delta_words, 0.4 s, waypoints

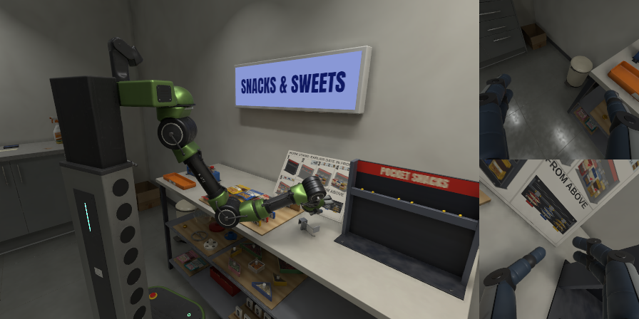R 382 492 964, 69 45 57, 66 -71 -24, 38, tips 0 -28 145, 12 27 147, -12 27 147. L -751 431 1455, -3 57 82, 100 0 4, 126, tips 0 75 145, 12 -74 147, -12 -74 147. Base. Camera 591, 0 26 96, 100 1 0

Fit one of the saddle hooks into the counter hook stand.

R left 26 down 4 near 46 tipaway 16 cw 17 tipleft 15 close 1t500501500i500499500m500500500 L right 0 B500500500
